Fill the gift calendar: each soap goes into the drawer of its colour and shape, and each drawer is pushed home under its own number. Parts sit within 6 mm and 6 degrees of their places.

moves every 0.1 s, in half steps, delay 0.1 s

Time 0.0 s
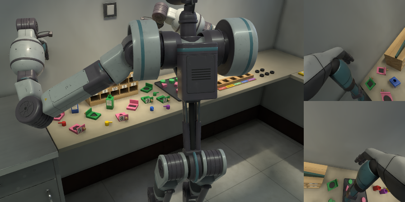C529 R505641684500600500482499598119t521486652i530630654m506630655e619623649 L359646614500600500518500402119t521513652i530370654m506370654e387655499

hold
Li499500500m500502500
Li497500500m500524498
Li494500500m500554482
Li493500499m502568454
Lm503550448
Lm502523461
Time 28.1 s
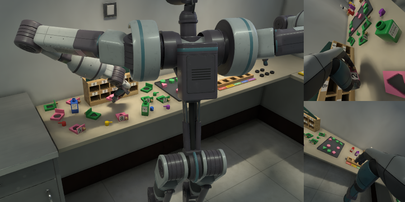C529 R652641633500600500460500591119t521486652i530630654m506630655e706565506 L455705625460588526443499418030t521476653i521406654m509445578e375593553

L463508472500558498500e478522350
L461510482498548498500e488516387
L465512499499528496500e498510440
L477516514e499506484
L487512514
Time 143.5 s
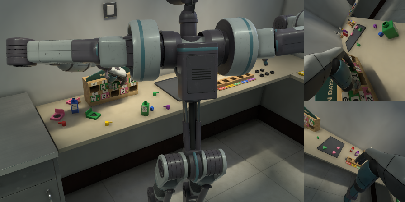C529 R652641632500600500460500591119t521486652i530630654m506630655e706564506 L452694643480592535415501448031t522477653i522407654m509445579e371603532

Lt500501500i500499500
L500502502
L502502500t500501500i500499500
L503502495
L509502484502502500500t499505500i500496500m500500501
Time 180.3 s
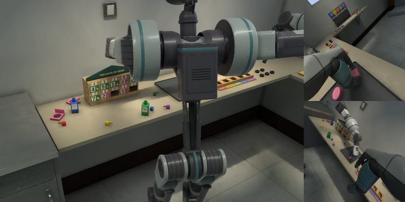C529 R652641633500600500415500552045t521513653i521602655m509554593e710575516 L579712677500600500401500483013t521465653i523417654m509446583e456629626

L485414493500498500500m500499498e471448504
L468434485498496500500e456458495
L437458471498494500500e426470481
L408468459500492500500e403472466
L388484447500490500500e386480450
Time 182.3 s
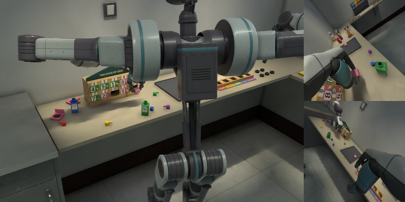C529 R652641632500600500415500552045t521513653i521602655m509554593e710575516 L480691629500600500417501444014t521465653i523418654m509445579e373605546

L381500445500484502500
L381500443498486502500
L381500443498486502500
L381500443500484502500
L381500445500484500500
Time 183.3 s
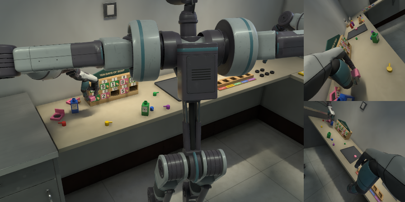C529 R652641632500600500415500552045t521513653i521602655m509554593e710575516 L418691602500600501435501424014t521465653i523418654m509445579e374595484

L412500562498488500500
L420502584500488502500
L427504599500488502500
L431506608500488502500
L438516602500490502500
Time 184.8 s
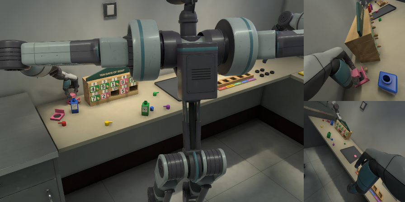C529 R652641632500600500415500552045t521513653i521602655m509554593e710575516 L384707637500600500448500414014t521465653i523418654m509445579e369601516

hold
L500512500500500502500
L500524500
L502530500500498502500
L500528500t502488497i501512497
L500524498t501496499i501504499
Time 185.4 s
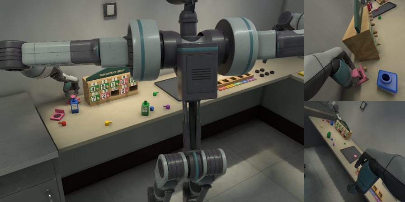C529 R652641632500600500415500552045t521513653i521602655m509554593e710575516 L384711637499600500449499414014t521465653i523418654m509445579e369602518

L500518498t500501500i500499500
hold
Lt500501500i500499500
hold
L500500500t500503500i500498500
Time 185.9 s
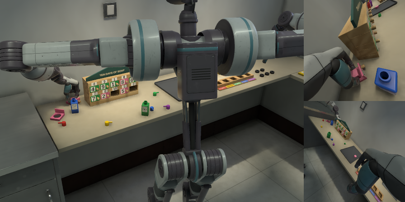C529 R652641632500600500415500552045t521513653i521602655m509554593e710575516 L384714637499600500449499414017t521467653i523415654m509445579e370603519

Lt500504500i499496500
Li499497500
Lt500503500m500501505
L500488500t500502500m500500507
L500474500m500500507
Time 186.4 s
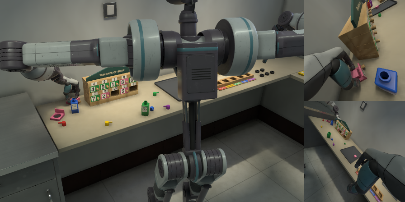C529 R652641632500600500415500552045t521513653i521602655m509554593e710575516 L384714637499600500449499414022t521471653i522412655m509445580e370603519

L500468500499502496500t500505500i499496500m500500508
L503470496494502489500t500508500i499493500
L512482492486502479500t500511500i499490500m500501504
L520492490482502470500t500511500i499490500m500500503e501504527
L523500488483502472500i500493500e501502525
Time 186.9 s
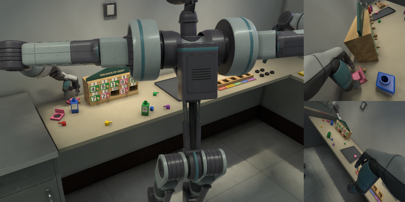C529 R652641632500600500415500552045t521513653i521602655m509554593e710575516 L386708636506600495448499414033t521479653i521405655m509446591e369602518

L520500490488502479500i500496500
L514500493494500489500
hold
L500500498
hold
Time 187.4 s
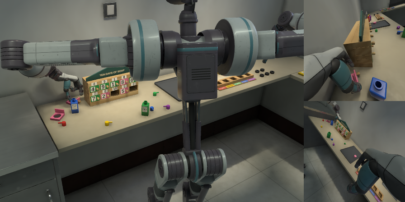C529 R652641632500600500415500552045t521513653i521602655m509554593e710575516 L391707633522597487448500415044t521486653i521398655m509446593e370603522

hold
hold
hold
L500510500
L500524500
L500538500500502500500
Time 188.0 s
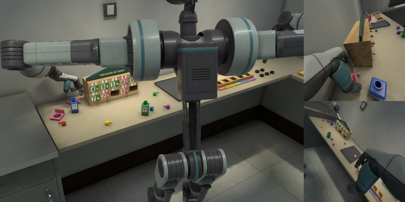C529 R652641632500600500415500552045t521513653i521602655m509554593e710575516 L391708633522597487448500415044t521486653i521398655m509446593e370603522

L500544500t500497500i500502500
L500536502t500493500i500505500
L500524500t500490500i500509500
L500510500t500489500i501510500
Lt500499500i500502500
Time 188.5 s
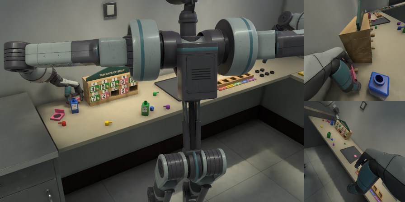C529 R652641633500600500415500552045t521513653i521602655m509554593e710575516 L391717634522597487447500415036t521481653i521403655m509446593e370606526

Lt501491499i501510499m500500498
Lt502481496i503520496m500501496
Lt502473494i504527494
Lm500500496
Lt502472494i504528494m500500496
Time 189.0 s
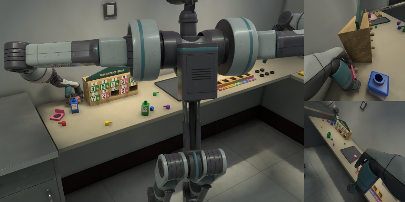C529 R652641632500600500415500552045t521513653i521602655m509554593e710575516 L391718633522597487447500415030t521477653i522407654m509447589e370607526

Lm500500496
Lm500500496
Lm500500496
L500498500
L500484498m500500496
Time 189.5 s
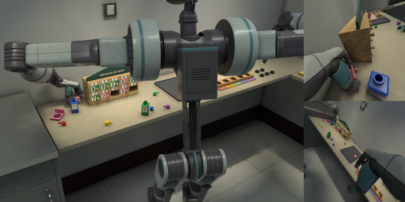C529 R652641632500600500415500552045t521513653i521602655m509554593e710575516 L391718633522597487447500415030t521477653i522407655m509446584e370606526

L501464496
L504430482500502500500
L509406467500506500500m500498498
L511398457500510500500
L514408450498514500500
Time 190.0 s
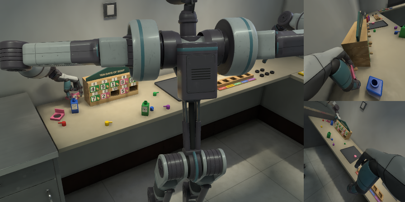C529 R652641633500600500415500552045t521513653i521602655m509554593e710575516 L392702629521597487445500417031t521477653i522407655m509445579e369601514

L515428446498514498500
L516450444498514498500
L518472432498514498500
L523488419498514500500
Re500502500 L527498397498516500500e512492421
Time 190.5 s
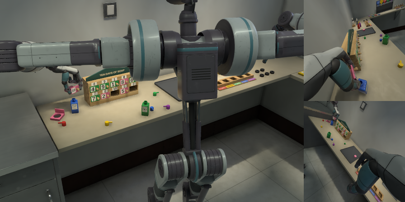C529 R652641633500600500415500552045t521513653i521602655m509554593e710575516 L396688615520597484436500423031t521477653i522407655m509444578e370597502

L532500384500518498500
L532502382500518498500
L531508390498516498500
L526518405498516500500
L524532413498516500500
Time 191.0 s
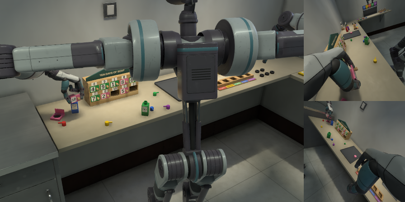C529 R652641632500600500415500552045t521513653i521602655m509554593e710575516 L403688587517597482426500433031t521477653i522407655m509444578e375593480

L522546421498516500500
L520560422498516498500e509498477
L520570424498514498500e508504483
L519576428498510500500
L515564448
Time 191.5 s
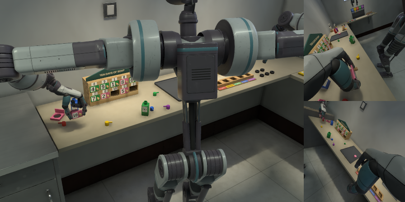C529 R652641632500600500415500552045t521513653i521602655m509554593e710575516 L409701566515597479417501444031t521477653i522407655m509444578e378592471

L508542473500502500500
L502522488500502500500
hold
hold
hold
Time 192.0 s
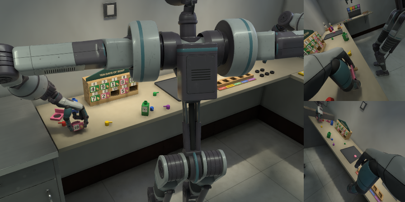C529 R652641633500600500415500552045t521513653i521602655m509554593e710575516 L411712558514597478415500447031t521477653i522407655m509444578e378592472

hold
L500514500
L500530500498500500500t503478496i503521496
L500532500t501493499i501507499
L500522500t500501500i500499500
L500510498500500500500
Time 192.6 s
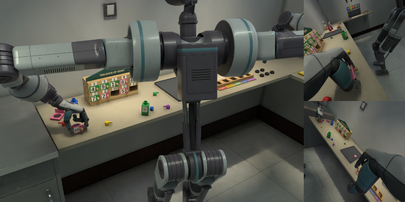C529 R652641632500600500415500552045t521513653i521602655m509554593e710575516 L411716558514596477415500447032t522477653i522407655m509444578e377593475

L500502498t500501500
Li500499500
Lt500502500i500498500
Lt500506500i500493500m500501504
Lt500508500i500492500m500502508
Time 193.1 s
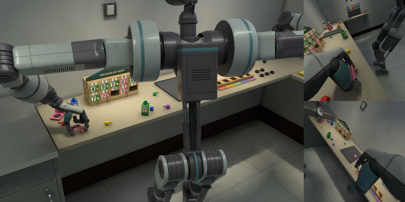C529 R652641632500600500415500552045t521513653i521602655m509554593e710575516 L411717558514596477415500447035t521480653i522404655m509444578e376593476

Lt500506500i500495500m500501510
Lt500502500m500501509
L500486500m500500506
L500472500m500500504
L503464496516500509500
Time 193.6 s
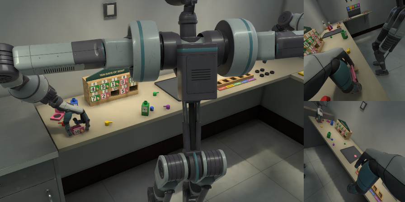C529 R652641632500600500415500552045t521513653i521602655m509554593e710575516 L411716558514596477415500447044t521487653i522397655m509446590e376593475

L506466493538500524500e542478403
L507470487551500531500e559480379
L509476487553500531500e564484387
L506488489540500524500e551490419
L505492497525500515500e535498448
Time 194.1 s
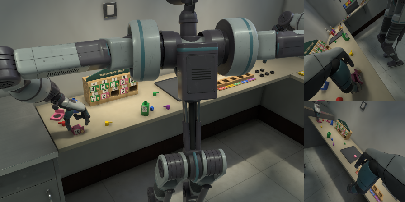C529 R652641632500600500415500552045t521513653i521602655m509554593e710575516 L411709557495600508415500447044t521486653i522398655m509446592e387588453

L502500500511500506500
L500502502
hold
hold
hold
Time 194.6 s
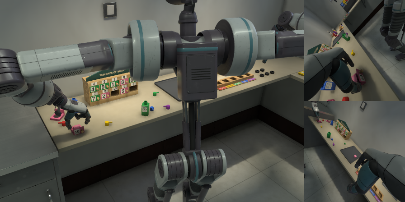C529 R652641633500600500415500552045t521513653i521602655m509554593e710575516 L411708558488597519415500447044t521486653i522398655m509446592e392587447

hold
hold
L500512498500498500500
L501526496502498500500
L501538494
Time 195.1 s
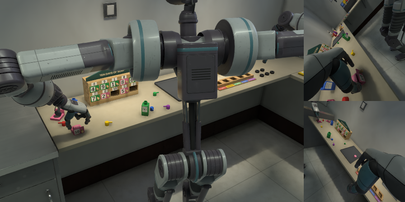C529 R652641632500600500415500552045t521513653i521602655m509554593e710575516 L412708558488597519416500446044t521486653i522398655m509446592e392588447

L503542495502500502500t500498500i500502500
L501536496t500495500i500505500
L500524500t500491500i500508500
L500512500t500489500i500510500
Lt500495500i500506500
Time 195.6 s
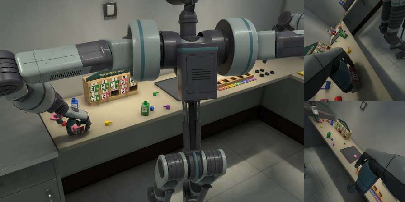C529 R652641632500600500415500552045t521513653i521602655m509554593e710575516 L412717557487597520416500446038t521482653i522402655m509446592e389590450

Lt500495499i501507499m500500499
L500500500t501485497i502518497m500500497
Lt502474494i504527494m500501496
Lm500500496
Lt502472494i504528494m500500496
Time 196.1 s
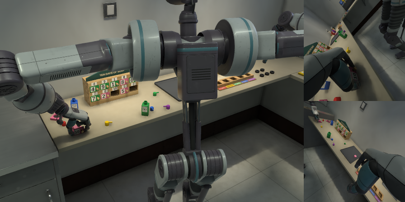C529 R652641632500600500415500552045t521513653i521602655m509554593e710575516 L412718557487597520416500446030t521477653i522407654m509446590e389591451

Lm500500496
Lm500500496
Lm500500496
L500498500
L500484502t503472494m500500496
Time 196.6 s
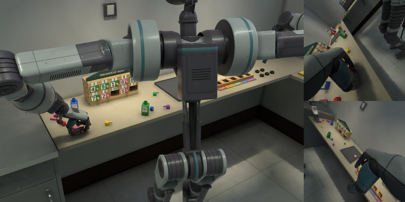C529 R652641632500600500415500552045t521513653i521602655m509554593e710575516 L412718557487597520416500446030t521477653i522407654m509446584e389591451

L503470505
L513456517
L524450531m500498498
L535458550
L544474562e469498553
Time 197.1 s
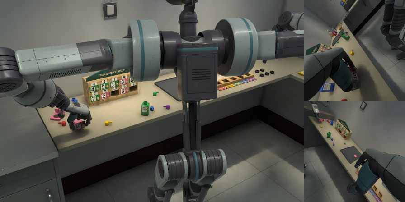C529 R652641632500600500415500552045t521513653i521602655m509554593e710575516 L414709560487597520416500446030t521477653i522407654m509446579e389587450

L557484581e455510581
L568490596500500498500e447518599
L575494603e448532616
L577498604e453540619
L575496603500500500500e460544625
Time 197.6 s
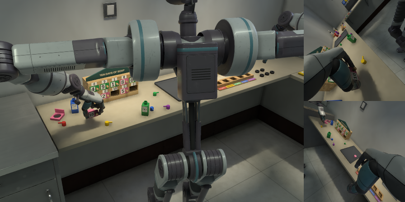C529 R652641632500600500415500552045t521513653i521602655m509554593e710575516 L430705582487597519416500446031t522477653i522407654m509444578e378590473

L575500601
L575500603
L575498603
L571500602
L565504599
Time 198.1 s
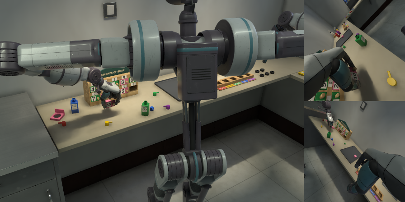C529 R652641632500600500415500552045t521513653i521602655m509554593e710575516 L449705609487597519416499446031t522477653i522407654m509444578e370601508

L549508588e507522614
L530510572
L508512549
L496514530
L491510513
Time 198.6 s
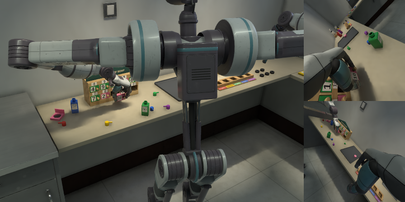C529 R652641633500600500415500552045t521513653i521602655m509554593e710575516 L460707630487597519416499446031t522477653i522407654m509444578e371606534

L497502504500502498500
hold
hold
hold
hold
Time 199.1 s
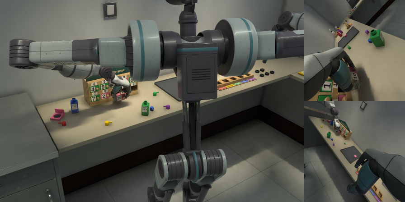C529 R652641632500600500415500552045t521513653i521602655m509554593e710575516 L460708632488598519415500447031t522477653i522407654m509444578e371607536

L495502503507500504500
L490504510515502507500
L484504519511502506500
L482504527
L478504536
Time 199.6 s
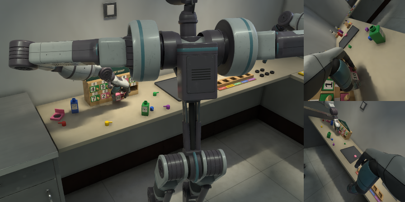C529 R652641632500600500415500552045t521513653i521602655m509554593e710575516 L457709634485596525415501447031t522477653i522407654m509444578e371608535

L476506540
L474504536
L480504529
L489502516502500500500
hold
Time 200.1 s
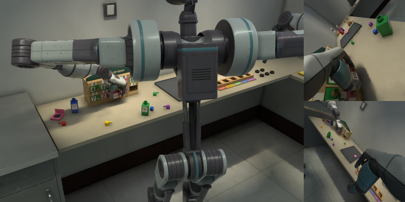C529 R652641632500600500415500552045t521513653i521602655m509554593e710575516 L452710643485596525415501448031t522477653i522407654m509444578e372607539

hold
L498500502
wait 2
L497500504t500486498i502514498
L497502504t500499500i500501500
L497502504t500501500i500499500
hold
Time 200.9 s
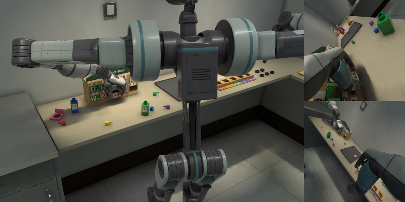C529 R652641632500600500415500552045t521513653i521602655m509554593e710575516 L452710643485595526415501448032t522478653i522406655m509444578e372607539

L502502500t500501500i500499500
L505500495
L509500484504502503500t500505500i500496500m500500501
L515500475507504506500t499506500i500495500m500501506
L521502478511506506500t499505500i500496500m500500507
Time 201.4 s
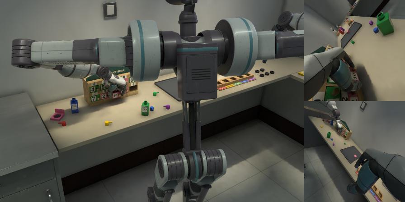C529 R652641633500600500415500552045t521513653i521602655m509554593e710575516 L453710642484595528414501448038t523481653i522403655m509444579e372608538

L525502487511506506500t499497500i500503500m500501513
L529500500511506506500t499494500i500505500
L529502510511506506500
L519502516511506506500t500495500i500505500e506510520
L509502518509506506500t500496500i500505500
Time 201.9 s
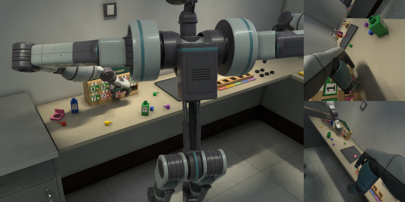C529 R652641632500600500415500552045t521513653i521602655m509554593e710575516 L459710641481591537412500453034t521480653i522405655m509446592e372612538

L496500520
L485500522t500501500i500501500
L481498523502500500500t499494499i501507499m500500499
L481500523t498486497i502515497m500501496
L486502518t499481496i503519496
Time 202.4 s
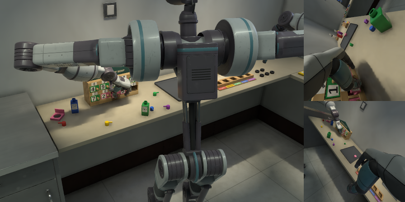C529 R652641632500600500415500552045t521513653i521602655m509554593e710575516 L458710646479589541411500455027t525475653i522410655m509445593e373612541

L489500514t496503501i499495501m500500501
L494500509t495510502
Lt494514503
Lt493511501
Lt494509501m500500501
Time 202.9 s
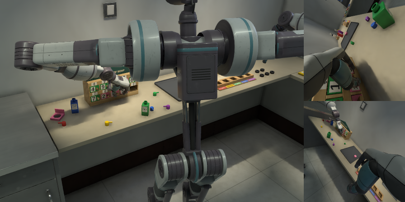C529 R652641632500600500415500552045t521513653i521602655m509554593e710575516 L456710648479589541411500455023t524472653i522411655m509446592e373611542

Lt494506500
Lt494504500
L498500502
L504496493t494502499
L512492482i500499500
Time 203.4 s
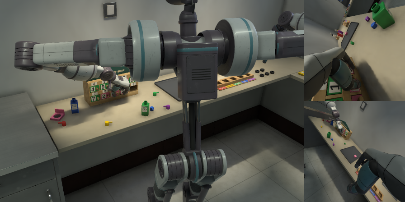C529 R652641632500600500415500552045t521513653i521602655m509554593e710575516 L456710648479589541411500455030t520478654i522410655m509446593e373611542

L523486478t496503499i499497500
L532484484t503499500i500497500
L546486503498496500500t504498500
L566492526496492497500t504497500i500499500
L588494547493484496500e532536592
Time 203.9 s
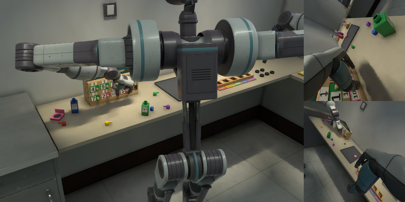C529 R652641632500600500415500552045t521513653i521602655m509554593e710575516 L465707646479589540412500453032t520478653i522407655m509446593e373613542

L603498556489476494500t501499500e548544614
L614496562487470491500
L616498562487468491500
L614498562488466489500e579554614
L612498562488466487500e586550607
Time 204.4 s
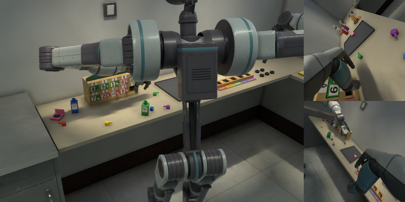C529 R652641633500600500415500552045t521513653i521602655m509554593e710575516 L492707660477594525425499433030t521477653i522407655m509446593e386625571

L614498562490466488500e592548600
L614500560490466488500e597548593
L614500562493466486500e601546584
L612498562493468486500e603544574
L610498561495468487500e606540569
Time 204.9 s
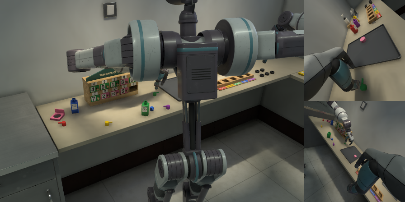C529 R652641633500600500415500552045t521513653i521602655m509554593e710575516 L522707676484598509449499414030t521477653i522407655m509446593e411637597

L610500559495466485500e610538561
L610502559497466485500e614538554
L610500561497468485500e615532548
L608500559498472487500e614526542
L603500554500478490500e609518537
